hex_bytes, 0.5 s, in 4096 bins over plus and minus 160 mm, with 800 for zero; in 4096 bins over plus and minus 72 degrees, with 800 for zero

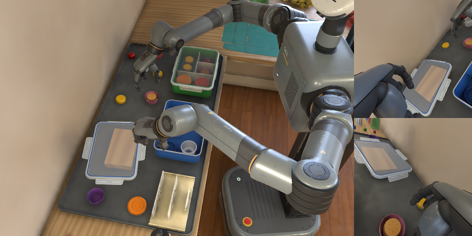R -117 1041 1018, 10 98 -16, -90 2 -44, 47, tips 17 3 123, 27 90 125, 6 44 75, -13 40 67. L -78 904 633, -1 100 1, 86 1 -51, 29, tips 17 -15 108, 27 -78 109, 6 -44 75, -13 -40 66. Camera 1126, 0 78 63, 100 0 0

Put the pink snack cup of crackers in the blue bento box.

80780590680780680184C8027FC8007FD7EA7FF8008018008008018013DFAEF6247F97FC801B1D800800800800800800800800800800800800
